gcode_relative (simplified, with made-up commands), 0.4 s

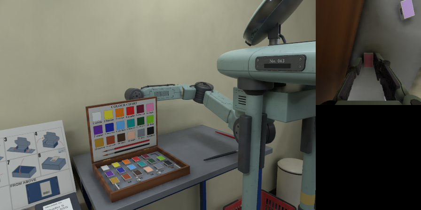R 566 375 29, -5 13 -99, 92 39 0, 33. Base. Camera -354 620 422, 90 -38 -20, -40 -92 -6

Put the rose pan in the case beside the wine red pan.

G91 G1 X-0.2 Y0.1 Z-4.3
